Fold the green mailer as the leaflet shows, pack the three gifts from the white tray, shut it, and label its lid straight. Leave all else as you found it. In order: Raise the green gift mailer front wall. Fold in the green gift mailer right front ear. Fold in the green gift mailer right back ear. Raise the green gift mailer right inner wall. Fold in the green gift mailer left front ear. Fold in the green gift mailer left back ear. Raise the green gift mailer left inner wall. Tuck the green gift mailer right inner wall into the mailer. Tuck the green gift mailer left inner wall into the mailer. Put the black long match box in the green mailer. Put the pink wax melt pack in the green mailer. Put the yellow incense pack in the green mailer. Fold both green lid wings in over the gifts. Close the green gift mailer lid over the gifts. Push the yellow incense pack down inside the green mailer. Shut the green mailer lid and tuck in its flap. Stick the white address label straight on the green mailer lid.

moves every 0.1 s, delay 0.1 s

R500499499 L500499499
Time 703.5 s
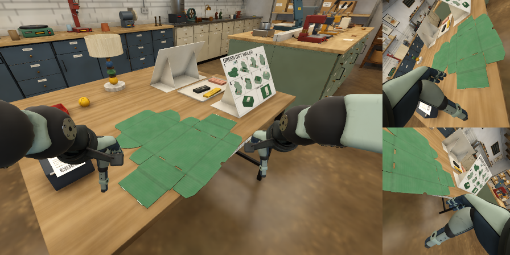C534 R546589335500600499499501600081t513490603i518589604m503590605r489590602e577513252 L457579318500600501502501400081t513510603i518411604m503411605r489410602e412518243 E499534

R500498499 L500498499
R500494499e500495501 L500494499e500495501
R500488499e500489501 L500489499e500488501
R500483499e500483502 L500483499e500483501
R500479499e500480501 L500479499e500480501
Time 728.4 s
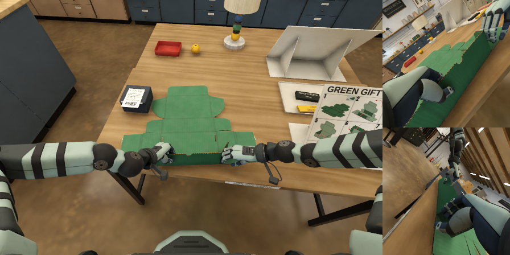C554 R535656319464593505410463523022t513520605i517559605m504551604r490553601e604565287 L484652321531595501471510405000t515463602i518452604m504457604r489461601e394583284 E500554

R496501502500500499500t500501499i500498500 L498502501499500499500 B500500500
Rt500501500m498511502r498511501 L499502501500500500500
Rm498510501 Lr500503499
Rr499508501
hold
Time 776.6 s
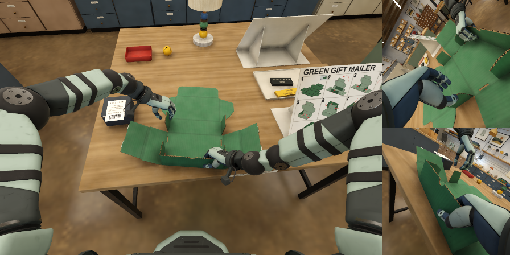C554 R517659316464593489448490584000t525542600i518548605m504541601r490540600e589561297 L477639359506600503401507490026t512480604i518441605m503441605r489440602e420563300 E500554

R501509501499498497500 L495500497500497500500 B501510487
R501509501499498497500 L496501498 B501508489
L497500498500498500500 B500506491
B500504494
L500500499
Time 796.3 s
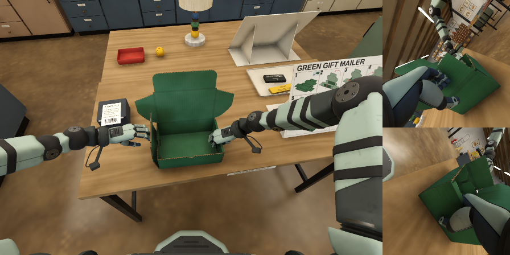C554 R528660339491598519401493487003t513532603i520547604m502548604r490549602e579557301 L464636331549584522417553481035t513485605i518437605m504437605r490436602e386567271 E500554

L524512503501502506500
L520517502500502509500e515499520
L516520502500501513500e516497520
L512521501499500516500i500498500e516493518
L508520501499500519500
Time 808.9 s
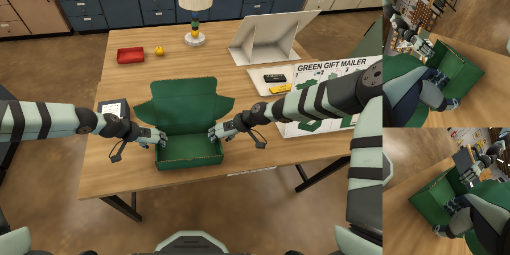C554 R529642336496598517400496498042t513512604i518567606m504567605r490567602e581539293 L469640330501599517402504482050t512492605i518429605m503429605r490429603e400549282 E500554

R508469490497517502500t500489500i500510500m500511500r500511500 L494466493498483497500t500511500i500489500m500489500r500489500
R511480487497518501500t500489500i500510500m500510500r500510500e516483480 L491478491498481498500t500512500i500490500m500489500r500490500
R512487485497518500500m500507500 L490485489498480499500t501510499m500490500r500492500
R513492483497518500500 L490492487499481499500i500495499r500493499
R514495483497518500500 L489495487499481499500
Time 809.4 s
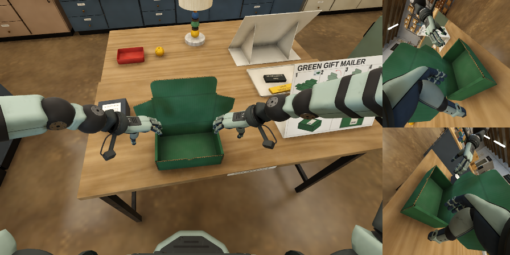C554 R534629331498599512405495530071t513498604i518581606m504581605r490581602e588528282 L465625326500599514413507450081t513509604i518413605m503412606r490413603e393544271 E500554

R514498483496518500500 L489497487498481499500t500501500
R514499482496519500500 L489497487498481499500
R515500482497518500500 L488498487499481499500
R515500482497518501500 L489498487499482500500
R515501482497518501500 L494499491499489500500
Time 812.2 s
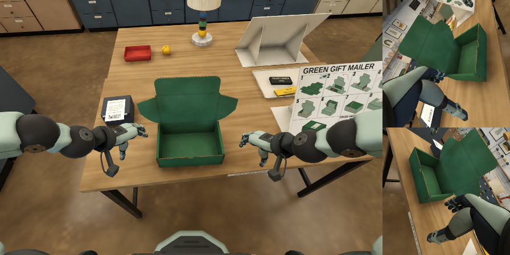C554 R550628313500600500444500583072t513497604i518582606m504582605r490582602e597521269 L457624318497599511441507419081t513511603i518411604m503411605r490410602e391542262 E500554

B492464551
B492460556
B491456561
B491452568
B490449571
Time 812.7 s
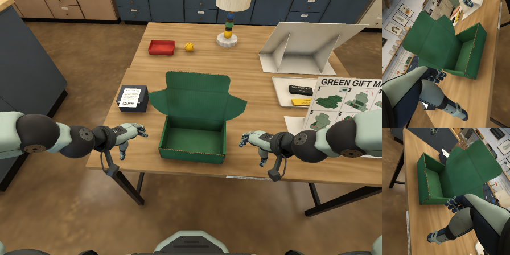C554 R550628313500600500444500583072t513497604i518582606m504582605r490582602e597521270 L457624318497599511441507419081t513511603i518411604m503411605r490410602e391542261 E500554

B490445576
B489443580
B489442582
B489440584
B489439586
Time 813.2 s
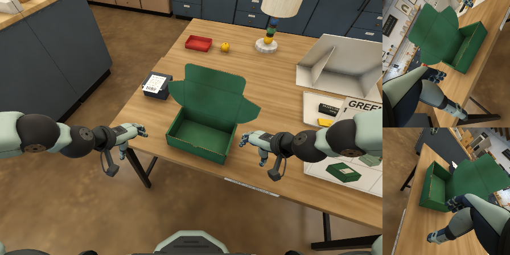C554 R550628313500600500444500583072t513497604i518582606m504582605r490582602e597522271 L457624319497599511441507419081t513511603i518411604m503411605r490410602e391542260 E500554

B489439585
B489439585
B490440584
B490441583
B489442582
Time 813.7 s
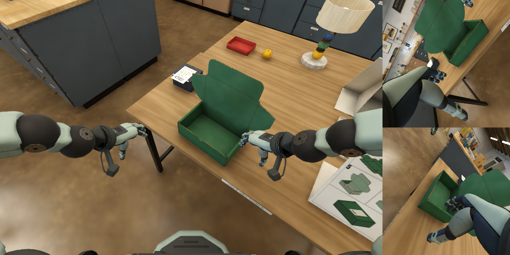C554 R549628313500600500444500583072t513497604i518582606m504582605r490582602e596522269 L457624319497599511441507419081t513511603i518411604m503411605r490410602e389542265 E500554

B489445577
B490446575
B490449570
B491454565
B491457560
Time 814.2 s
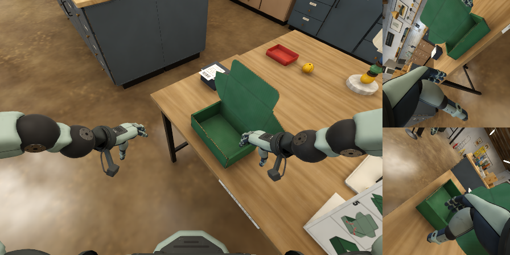C554 R549629313500600500444500583072t513497604i518582606m504582605r490582602e596522270 L457624319497599511441507419081t513511603i518411604m503411605r490410602e390542262 E500554

B492462554
B493466548
B494471541
B494476534
B495481528
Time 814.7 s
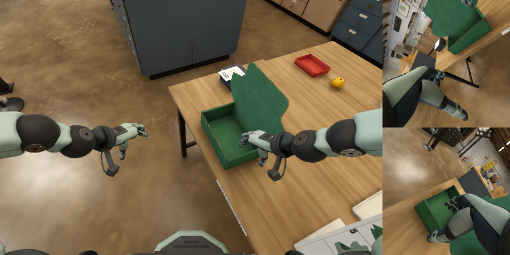C554 R549629313500600500444500583072t513497604i518582606m504582605r490582602e595522269 L457624319497599511441507419081t513511603i518411604m503411605r490410602e389542265 E500554

B497486520
B498491512
hold
hold
hold
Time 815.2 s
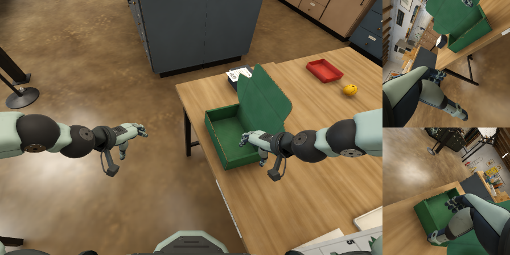C554 R549629313500600500444500583072t513497604i518582606m504582605r490582602e595522268 L457624319497599511441507419081t513511603i518411604m503411605r490410602e389542265 E500554

hold
hold
hold
E497501
E481500
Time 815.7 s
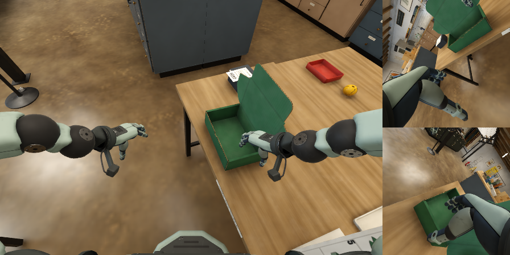C554 R549628313500600500444500583072t513497604i518582606m504582605r490582602e596521268 L457624318497599511441507419081t513511603i518411604m503411605r490410602e389542265 E500554

E453499
E419498
E388498
E366498
E356498
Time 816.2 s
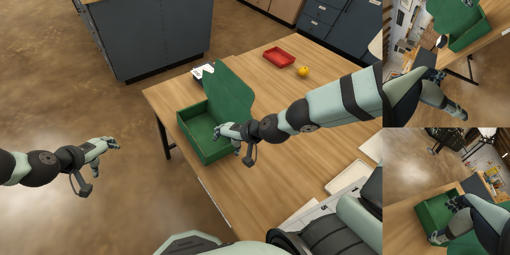C554 R524629322500600500423500564072t513497604i518582606m504582605r490582602e581522293 L433624302494599509466507406081t513511603i518411604m503411605r490410602e384542232 E484554

E360497
E378497
E407498
E443499
hold
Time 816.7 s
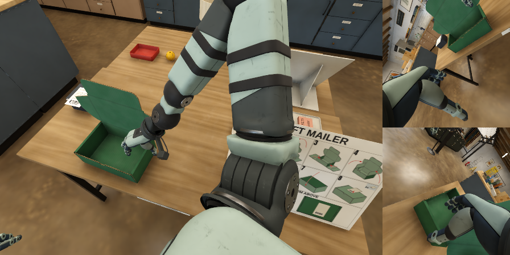C553 R455629313500600500400500497072t513497604i518582606m504582605r490582602e517522328 L401624237490599503537507407081t513511603i518411604m503411605r490410602e411542152 E442553

hold
hold
hold
hold
hold
R517515503498504499500
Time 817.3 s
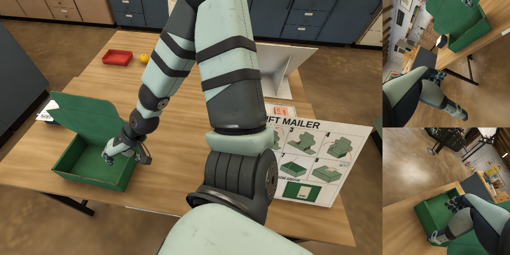C553 R450629310500600500400500490072t513497604i518582606m504582605r490582602e511522329 L401624231489599503543507410081t513511603i518411604m503411605r490410602e415542146 E439553

R533531507495508498500
R541538509494510498500
R541536513495512498500
R538530520497515498500
R534522528499517498500
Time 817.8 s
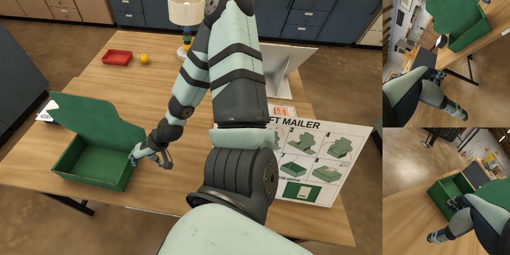C553 R467645314503600492400503508072t513497604i518582606m504582605r490582602e520535340 L401624231489599503543507410081t513511603i518411604m503411605r490410602e415543146 E439553

R527511533501518498500
R523505537502519498500
R519500539502519498500
R517497540503519497500
R515494541503519497500e485481490
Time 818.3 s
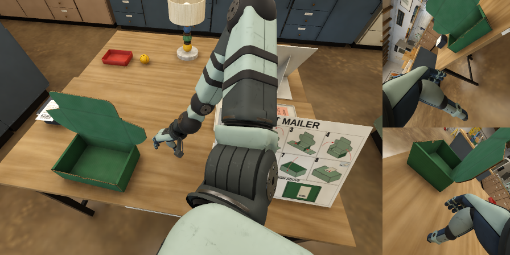C553 R480649336504600493410507544072t513497604i518582606m504582605r490582602e531536340 L400624231489599503543507410081t513511603i518411604m503411605r490410602e415543146 E439553

R513492541504519496500e480481490
R512491541504518496500e483484491
R512490541503518496500e487487492
R515490540503519496500
R517490539503519496500
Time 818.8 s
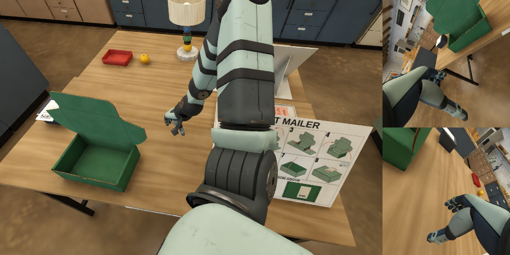C553 R487645358509599496431509572072t513497604i518582606m504582605r490582602e524528336 L400624231489599503543507410081t513511603i518411604m503411605r490410602e415543146 E439553

R520491538503519496500
R522491535502519497500
R526492532502519497500
R530492530502519498500
R536493527502519498500
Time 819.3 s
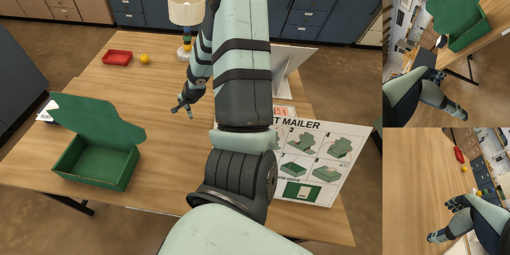C553 R500641377514599496461509592072t513497604i518582606m504582605r490582602e521526334 L401624231489599503543507410081t513511603i518411604m503411605r490410602e415543146 E439553

R541494524502519498500
R547496518502519499500e501501500
R551497513502518500500e502500500
R554497508503517500500e500501501
R556499504503516501500e498503503
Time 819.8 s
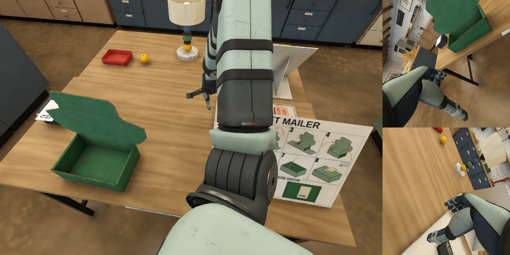C553 R522639386513599494491507599072t513497604i518582606m504582605r490582602e523526334 L401624231489599503543507410081t513511603i518411604m503411605r490410602e415543146 E439553

R557500501503515501500e500505504
R557501500503515501500e508507505
R556503500503514501500e507511508
R552507500503513500500
R539516500502510500500
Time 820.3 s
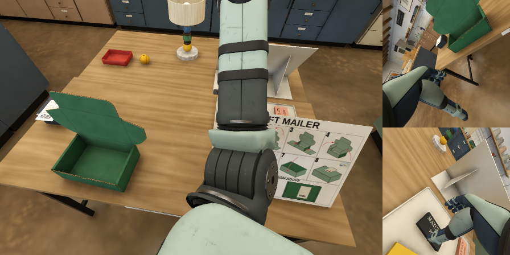C553 R553640388510599497520501598072t513497604i518582606m504582605r490582602e526531337 L400624231489599503543507410081t513511603i518411604m503411605r490410602e415542146 E439553

R524524500501507500500
R511517500501503500500
R503506499
hold
hold
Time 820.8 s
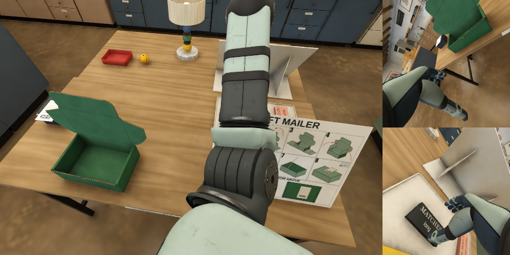C553 R560647388510599497526500596072t513497604i518582606m504582605r490582602e530537340 L400624231489599502543507410081t513511603i518411604m503411605r490410602e415543146 E439553

hold
hold
R500499499
hold
hold
R502515497
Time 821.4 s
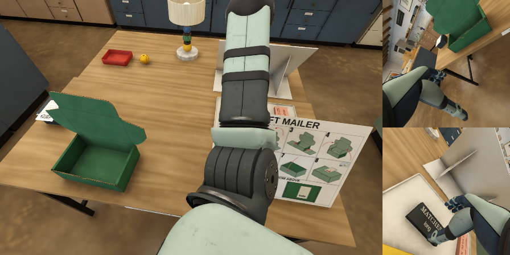C553 R560647388510599497526500597072t513497604i518582606m504582605r490582602e530537340 L400624231489599503543507410081t513511603i518411604m503411605r490410602e415542146 E439553

R505530496
R505531497
R502525498
R500517499
R500512498
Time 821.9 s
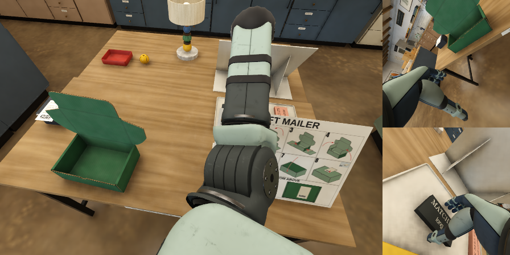C553 R561660387510599497526500596072t513497604i518582606m504582605r490582602e535546344 L400624231489599502543507410081t513511603i518411604m503411605r490410602e415542146 E439553

R500506499
Rt500503500i500499500m500498500r500498500
Rt500506500i500496500m500495500r500495500
Rt500507500r500495500
R501504498t500508501i500495500m500495500r500495500
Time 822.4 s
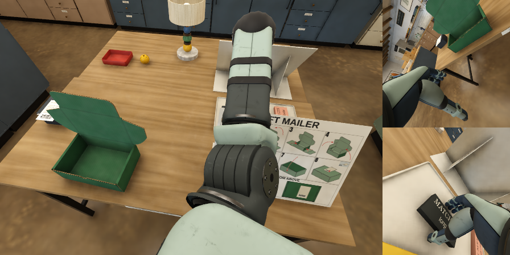C553 R561661388510599498526499597071t512497604i517582605m503581605r490578602e536549345 L400624231489599503543507410081t513511603i518411604m503411605r490410602e415543147 E439553

Ri500494500m500495500r500495500
Rt501507500m500495500r500495500
Ri501493500m500495500r500495500
Ri501493500m500495500r500495500
Rt501508500i500492500m500495500r500495500
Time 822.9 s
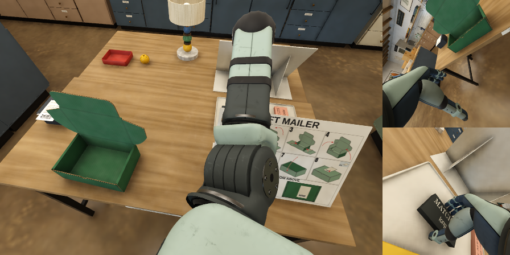C553 R561661388510599498526500597063t512501604i517578605m503574605r490571602e536548345 L400624231489599503543507410081t513511603i518411604m503411605r490410602e415543147 E439553

Ri500492501m500495500r500495500
Rt501507501i500492501m500495500r500495500
Rt501507501m500495500r500495500
Rt501507500m500495500r500495500
Rt501501500m500495500r499500500
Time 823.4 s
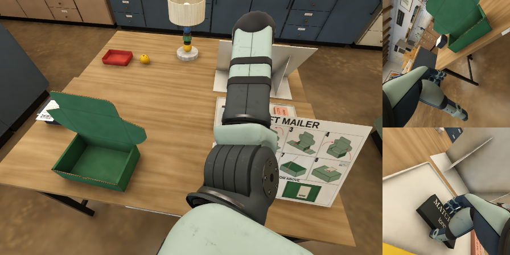C553 R561661388510599498526499597054t512504604i517574605m503566605r490563602e536548345 L400624231489599503543507410081t513511603i518411604m503411605r490410602e415543147 E439553

Rm500495500r500501500
Rm500495500
Ri500494500m500501500
hold
hold
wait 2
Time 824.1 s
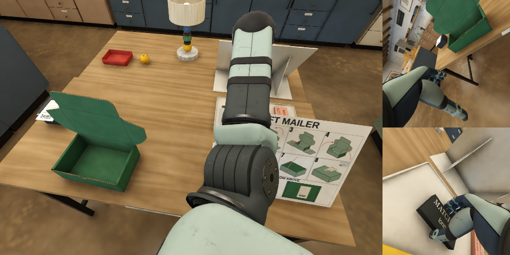C553 R561661388510599498526499597054t512503604i517573605m503565605r490564602e536548345 L400624231489599503543507410081t513511603i518411604m503411605r490410602e415543147 E439553

hold
Rt501508500i500496500m500498499r500499500
Rt501517500i500491500m500496499r500498500
Rt502525498i500486500m500494499r500497499
Rt502526497i500485499m500493498r500496499
Rt502525497i500488499m501490498
R501501498t501524496i500490499m501487497
R501497498r501495499
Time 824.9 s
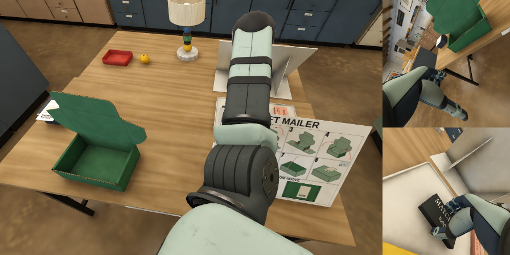C553 R561661388510599498526499597045t513508605i517566605m503565605r489564602e536548345 L400624231489599503543507410081t513511603i518411604m503411605r490410602e415543147 E439553

R500491499
R500484499
R500477499
R501475498t498524496
R501483498
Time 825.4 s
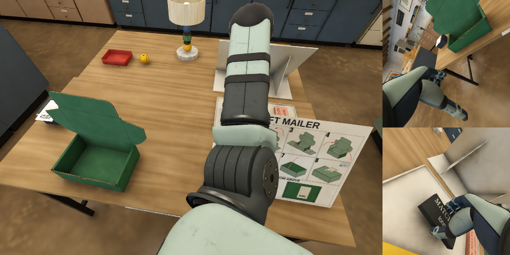C553 R561654387510599497526500597044t514508605i517566605m503564605r490563602e532541343 L400624231489599502543507410081t513511603i518411604m503411605r490410602e415542146 E439553

R500493499
hold
hold
R498481499500501499500
R492464497
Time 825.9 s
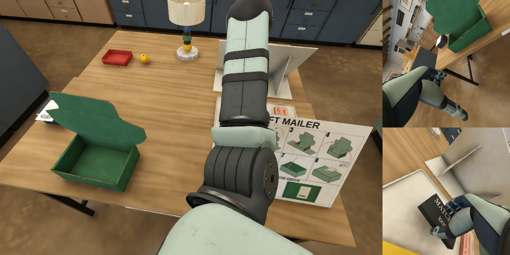C553 R561651387510599497526500597044t513508605i517566605m503564605r490563602e531540342 L400624231489599502543507410081t513511603i518411604m503411605r490410602e415542146 E439553

R475464495499503498500e474470483
R459476492498506496500t497525496
R450485491498507495500
R449491489498506495500
R450494483498505496500
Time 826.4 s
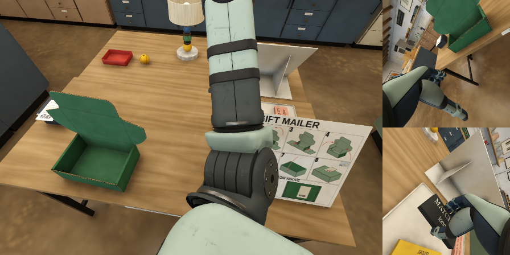C553 R543637384516599494534500594044t512508605i517565605m503564605r490563602e511527333 L400624231489599503543507410081t513511603i518411604m503411605r490410602e415542146 E439553

R454495476498503497500
R456494469
R459494465499500499500
R461496462
R463496461499499500500
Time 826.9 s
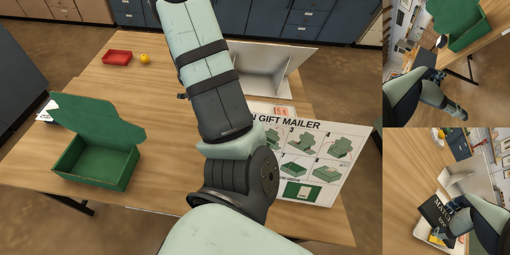C553 R522635371520598491538501593044t512508605i517565605m503564605r490564602e495524324 L401624231489599503543507410081t513511603i518411604m503411605r490410602e415542146 E439553

R465496460499498501500
R466496458499497501500
R468496457499497501500
R469496457499497501500
R468497457499497502500
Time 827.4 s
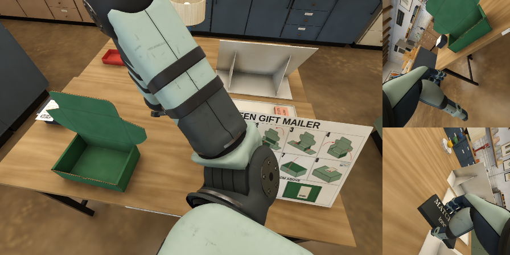C553 R501633347520598491534502594044t512508605i517565605m503564605r490564602e480519303 L401624231489599503543507410081t513511603i518411604m503411605r490410602e416542146 E439553

R468497457500497502500
R467496459500496502500e490495461
R465497461500496501500e498494475
R462496464499495501500e503495488
R459496467499494502500e503497494
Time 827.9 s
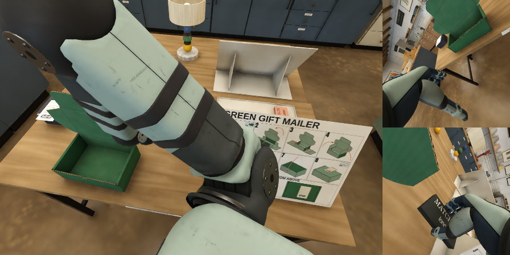C553 R485631328518598492528503596044t512508605i517565605m503564605r490564602e476517288 L401624231489599503543507410081t513511603i518411604m503411605r490410602e416543147 E439553

R456496473500494502500e499500496
R453496476500494502500e495505500
R451495483501493502500e492507497
R449495491501492502500t500525496i501493499r500496500e490509498
R449495500501491502500e488512502
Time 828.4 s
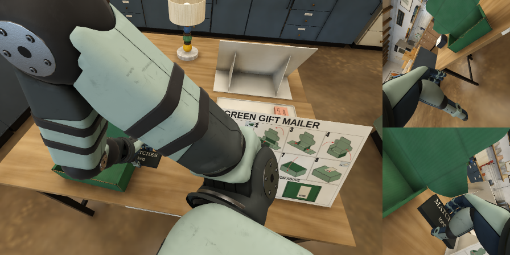C553 R460629313516599494517503599044t512508605i517565605m503564605r490564602e475517285 L401624231489599503543507410081t513511603i518411604m503411605r490410602e416542146 E439553

R449496507501491503500
R450499512501491503500e484517503
R451503514501492502500e482522507
R452511514501492502500e479529511
R457521512501492502500e477535510
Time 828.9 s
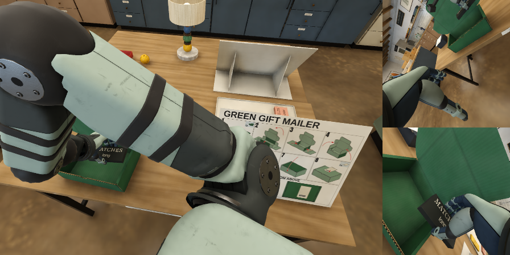C553 R432628317513599498501502600044t512508605i518565605m504564605r490564602e467526286 L401624231489599503543507410081t513511603i518411604m503411605r490410602e416542147 E439553

R468534510501494502500e477540508
R481544507501496502500e479544511
R492547503e482544510
R499546501e485541504
R502537500e489534501
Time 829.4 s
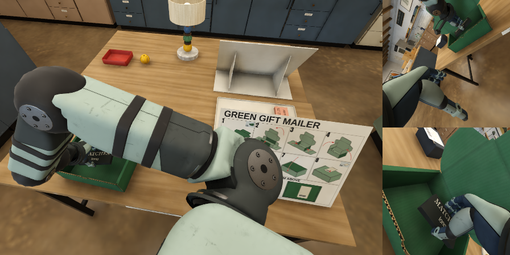C553 R417650321511599500492500600044t512508605i518565605m504564605r490564602e455550291 L401624231489599503543507410081t513511603i518411604m503411605r490410602e416543146 E439553

R502528500
R501519501
R501514500t501519497i499494499m500490497
R502508500t500506500i500498500m500497500r500499500
R502502500t500499500i500501500m500501500r500501500
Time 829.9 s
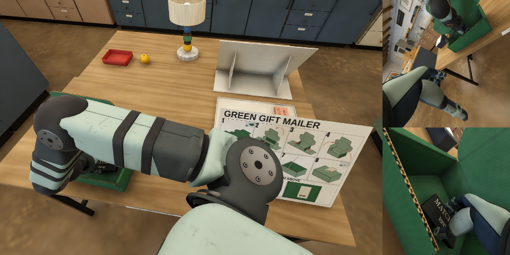C553 R417662321511599500492500600045t512508605i518565605m503564605r490564602e453559292 L401624231489599503543507410081t513511603i518411604m503411605r490410602e416542146 E439553

hold
Rt499500500i500501500m500501500r500501500
Ri500501500m500501500r500502500
Rt500498500i500504500m500503500r500503500
Rt500495500i500510500m500508500r500508500
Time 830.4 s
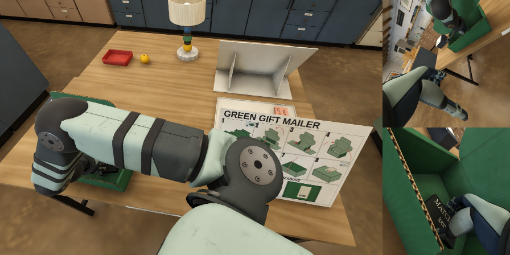C553 R417662321511599501492500600049t512505605i518567605m503566606r490566602e453559292 L401624231489599503543507410081t513511603i518411604m503411605r490410602e416542146 E439553

Rt501493500i500514500m500511500r500512500
Rt501496500i500513499
Rt501500500i500503500
Ri500498500
hold
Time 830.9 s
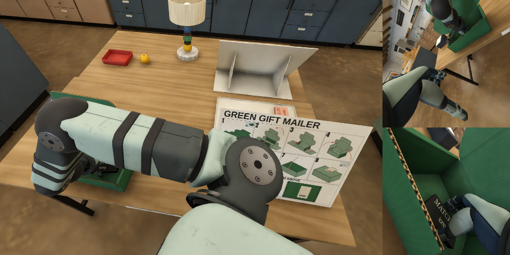C553 R417662321511599501492500600067t512500605i518580605m503577606r490578603e453559292 L401624231489599503543507410081t513511603i518411604m503411605r490410602e416542146 E439553

Ri500498500
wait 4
R502500502
hold
hold
hold
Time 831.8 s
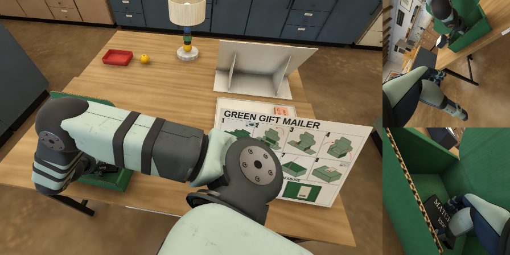C553 R418663321511599501492500600065t513500605i518578605m503578606r490578603e453559292 L401624231489599503543507410081t513511603i518411604m503411605r490410602e416542146 E439553

R501480500
R502460500
R502448500
R504448499t500498500i500502500m500503500r500502500
R510449497500502500500t500495500i500506500m500506500r500506500
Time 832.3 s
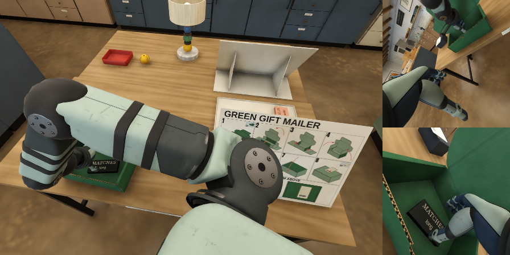C553 R418646321510599501492500600065t513500605i518578605m503578606r490578603e458543292 L401624231489599503543507410081t513511603i518411604m503411605r490410602e416542146 E439553

R519453496500505500500t500493500m500507500r500507500
R533463492500509501500i500505500
R544476488500511502500
R550488487500513502500
R553498487500514502500
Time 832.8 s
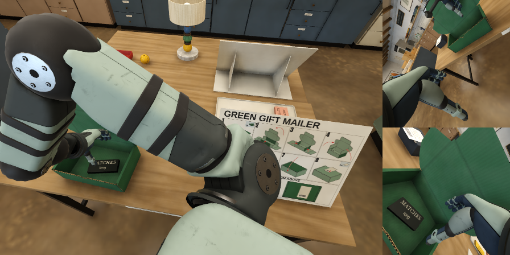C553 R432627317508600500505500600080t513493604i518586605m503585606r490585603e469525293 L401624231489599503543507410081t513511603i518411604m503411605r490410602e416542146 E439553

R554504490500515501500
R554506495500515501500
R554506502500516501500
R553506509500518501500
R551505516501519501500
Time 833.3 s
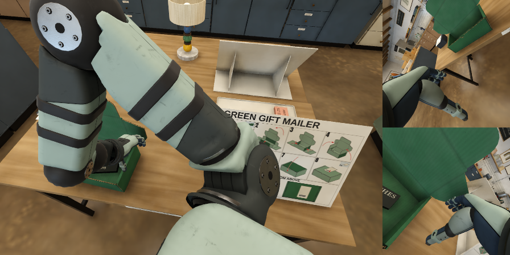C553 R458628314505600499530499595080t513493604i518585605m503585606r490586603e474522299 L401624231489599503543507410081t513511603i518411604m503411605r490410602e416543146 E439553

R549505522501519501500
R546505526501518500500
R544504530501518500500e522505534
R542504533501519500500
R541504536501519500500
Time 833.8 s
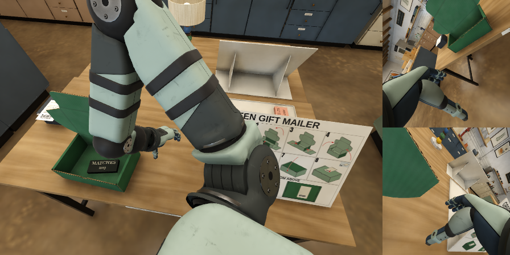C553 R482631326504600499560498580080t513493604i518585605m503585606r490586603e484523314 L401624231489599503543507410081t513511603i518411604m503411605r490410602e416543146 E439553

R540503538502518500500
R540503537502518499500
R540503536501517499500
R542503534501516500500e536508522
R543502532501516500500e537508519
